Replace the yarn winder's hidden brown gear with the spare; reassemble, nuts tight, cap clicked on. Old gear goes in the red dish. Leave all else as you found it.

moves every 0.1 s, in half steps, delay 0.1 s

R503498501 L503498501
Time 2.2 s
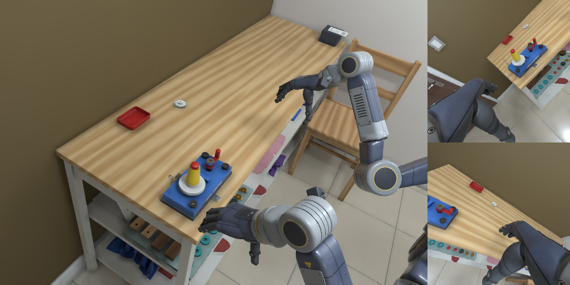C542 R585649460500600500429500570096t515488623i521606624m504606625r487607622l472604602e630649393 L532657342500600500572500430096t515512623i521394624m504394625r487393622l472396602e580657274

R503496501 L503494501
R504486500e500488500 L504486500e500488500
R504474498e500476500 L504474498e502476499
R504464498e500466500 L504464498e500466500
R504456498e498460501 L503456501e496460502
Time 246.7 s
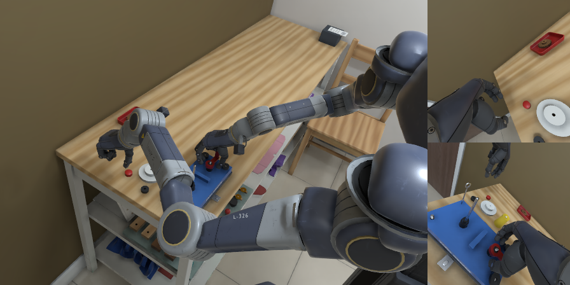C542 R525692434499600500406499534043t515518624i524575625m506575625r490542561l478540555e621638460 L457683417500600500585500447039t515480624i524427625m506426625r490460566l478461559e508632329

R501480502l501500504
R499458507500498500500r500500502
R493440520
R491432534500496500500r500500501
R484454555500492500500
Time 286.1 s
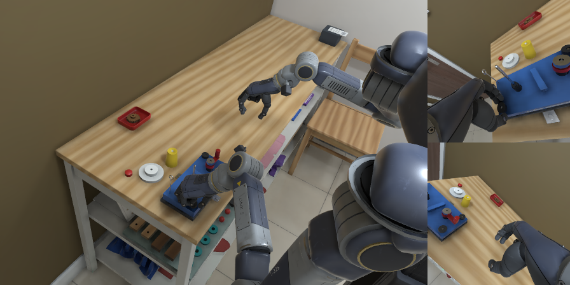C542 R557665470500600500407500537045t515517624i524577625m506577625r490540566l478539559e656632447 L514695393500600500596500471028t516475625i524431626m507432625r490460566l478461560e544660308

L521500474t499500500
L521498519i500504499e482496519
L520500548i500507498
L528500560i500510498
L503498553i499511498
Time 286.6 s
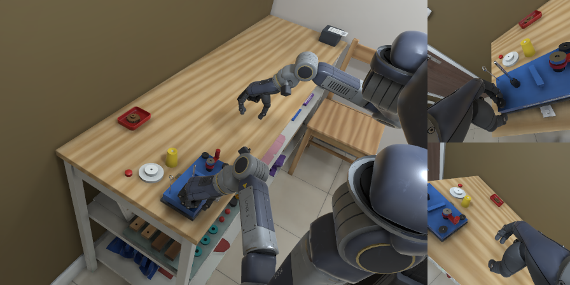C542 R556665470500600500407500537045t515517624i524577625m506577625r490540566l478539559e656632447 L517695397500600500596500472032t515475625i524431625m506425627r490460566l478461560e542659312

L461500536i500503500m500508498
L448498500i500499501
L467498464i500497501
L479498446i500498500m500499500e535514455
L479500441e542514456
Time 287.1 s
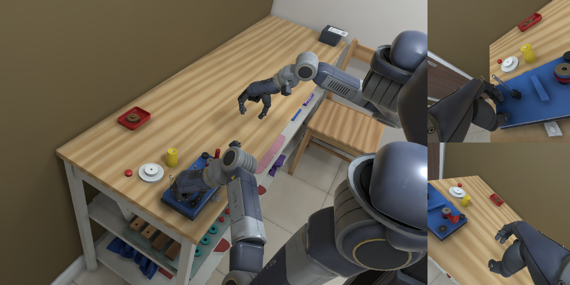C542 R557665470500600500407500538045t515517624i524577625m506577625r490540566l478539559e656632447 L510695397501600501596499470030t527477625i523432626m506432625r490460566l478461560e541659310

L504500444t490498500e563518464
L541500454t487490498e590520477
L555500492t493494498e536508498
L535498531t498498499
L523500553
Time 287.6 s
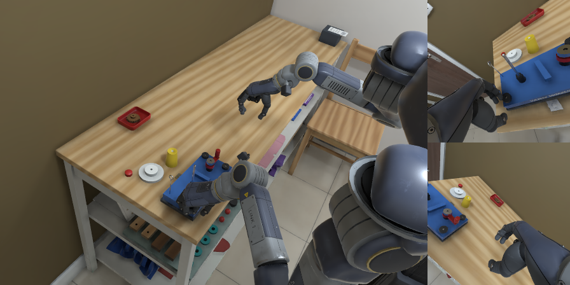C542 R557665469500600500407500537045t515517624i524577625m506577625r490540566l478539559e656632448 L515696390500600499596500473028t514474624i521430626m506431625r490460566l478461560e550661306

L529498568t501501501i501503500
L505498559i502508499
L466498543m501507499
L450496504i501501500
L467498464i500499500m500501500e511506469
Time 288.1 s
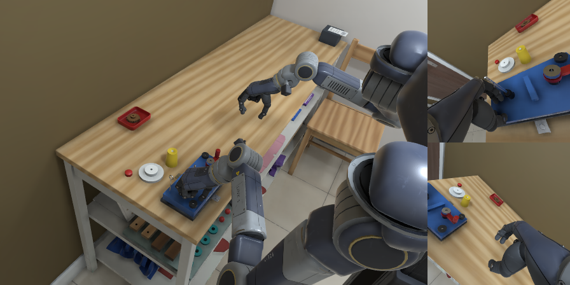C542 R557665471500600500407500538045t515517624i524577625m506577625r490540566l478539559e656632447 L511695401500600499596500471028t514475625i524433625m506432625r490460566l478461560e537657315

L478500444i500499500e534514453
L479500440e547516456
L506502443e565518464
L543504449t478496500e589520475
L549506488t484494498e540510496
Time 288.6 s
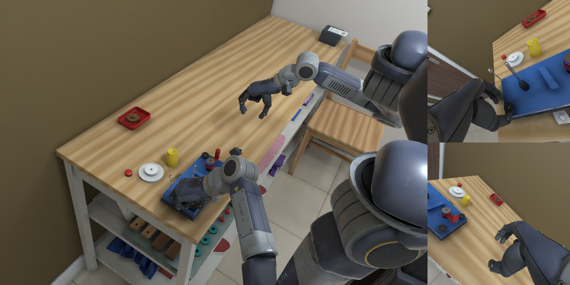C542 R557665470500600500407500537045t515517624i524577625m506577625r490540566l478539559e656632448 L513695389501600500596499471029t516476625i524432625m506432625r490460566l478461560e553662305

L532500530t497498499e453492522
L523500553t502500500
L530498565t504501501i501504500
L504498555i501509499
L464498539
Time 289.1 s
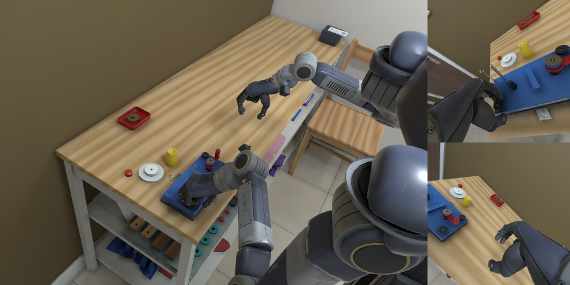C542 R556665470500600500407500537045t515517624i524577625m506577625r490540566l478539559e656632447 L517696400500600500596500471030t515475625i523432626m506429626r490460566l478461560e539658314

L449496502i500501500
L468498466i500499500e511506469
L481498445e533514455
L480500439e547516456
L506502443t486500500e565518464
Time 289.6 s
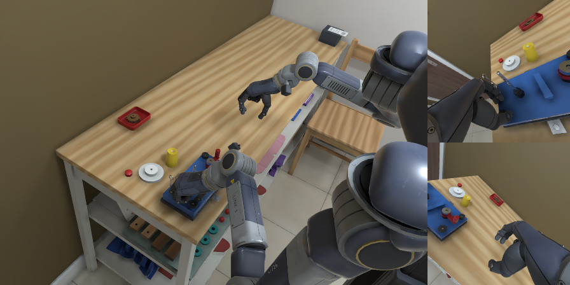C542 R557665471500600500407500538045t515517624i524577625m506577625r490540566l478539559e656632447 L509695395501600501595499470033t533480625i524432625m506432625r490460566l478461560e543660308

L542502452t479494499e589520475
L552500489t488494498e538508497
L532498530t498498499
L523500553t502500500
L530498565i501505499
